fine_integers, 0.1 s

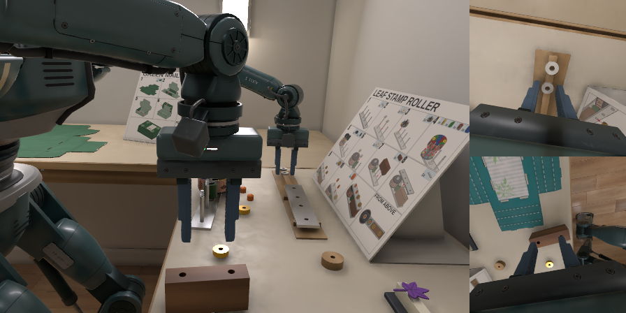R 400 -311 130, 0 0 -100, -100 -6 0, 40. L 600 229 26, 1 -1 -100, 99 -11 1, 30. Base. Camera 410 -676 328, 5 96 -28, 100 -4 3
39982,-31118,12956,22862,-21517,-36,4034,59960,22915,2568,23286,20869,-23,3022,0,0,0

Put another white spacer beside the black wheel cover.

39968,-31125,12952,22862,-21518,-40,4034,59948,22916,2596,23276,20857,110,2722,-18,-12,1
